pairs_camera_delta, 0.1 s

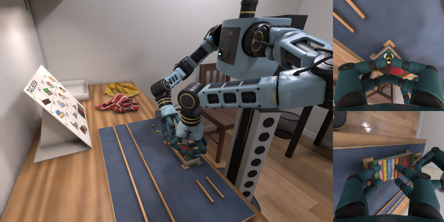R 35 106 701, 28 93 -26, 32 -34 -88, 29, tips 18 -23 131, 19 22 131, -19 22 131, -19 -23 131. L 77 145 608, 1 85 53, -96 -15 26, 4, tips 19 11 109, 19 -9 108, -19 -6 107, -19 6 107. Base. Camera 440, 2 -90 -43

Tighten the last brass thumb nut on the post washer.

R: position x=+1 y=+3 z=+0 rotation rx=-0.3 ry=+0.1 rz=-0.2 grip=+3 thumb thumb_x=+0 thumb_y=-3 thumb_z=+1 index index_x=+0 index_y=+0 index_z=+0 middle middle_x=+0 middle_y=+0 middle_z=+0 ring ring_x=+0 ring_y=-3 ring_z=+1 | L: position x=+10 y=+4 z=-5 rotation rx=-0.7 ry=+32.5 rz=+15.4 grip=-4 thumb thumb_x=+0 thumb_y=-7 thumb_z=-5 index index_x=+0 index_y=+10 index_z=-7 middle middle_x=+0 middle_y=+7 middle_z=-6 ring ring_x=+0 ring_y=-7 ring_z=-5 | base forward=+0 left=+0 turn_left=+0.0
